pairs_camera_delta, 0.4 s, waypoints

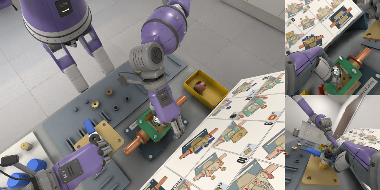R -100 145 449, 31 11 94, 81 -56 -20, 0, tips 16 45 121, 24 51 124, 5 41 119, -11 43 56. L 63 88 542, 8 53 85, -49 -72 50, 49, tips 17 -14 125, 17 -51 126, 4 -106 125, -12 -107 122. Base. Camera 605, -2 -48 -88

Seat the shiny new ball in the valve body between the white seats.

R: position x=-1 y=-2 z=-3 rotation rx=+0.3 ry=-0.3 rz=+0.1 thumb thumb_x=+2 thumb_y=+26 thumb_z=-14 index index_x=-7 index_y=-22 index_z=-13 middle middle_x=-1 middle_y=-9 middle_z=-7 ring ring_x=+0 ring_y=+1 ring_z=+0 | L: position x=+0 y=+11 z=+22 grip=-15 thumb thumb_x=+1 thumb_y=-9 thumb_z=+0 index index_x=+0 index_y=+5 index_z=-1 middle middle_x=+0 middle_y=+1 middle_z=+0 ring ring_x=+0 ring_y=+0 ring_z=+0 | base forward=+0 left=+0 turn_left=+0.0
